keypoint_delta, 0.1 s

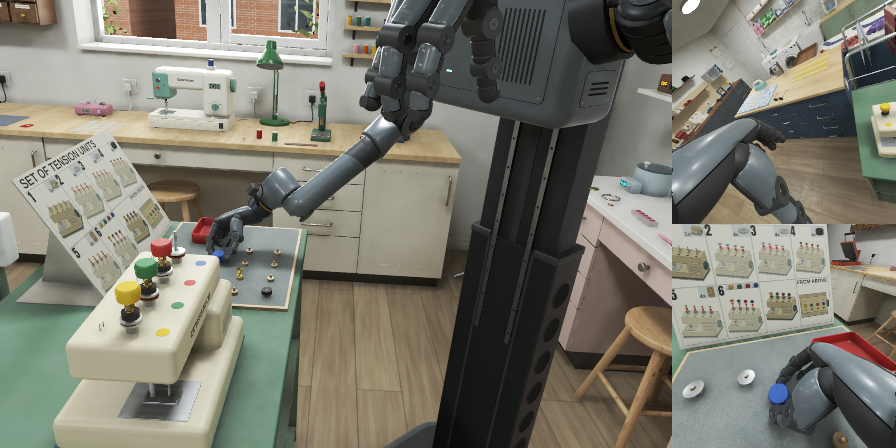R -243 569 1092, -22 82 -53, -84 12 53, 13, tips 17 25 123, 25 65 124, 6 45 64, -13 42 56. L 83 56 393, 0 100 0, 78 0 62, 96, tips 17 13 122, 29 -106 123, 6 -107 125, -18 -107 121. Camera 597, 2 40 92, 100 -6 0

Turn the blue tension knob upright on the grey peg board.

R500505501489500505511496491t502510498i499491497m500500500r500499501 L500500500500500500499500500
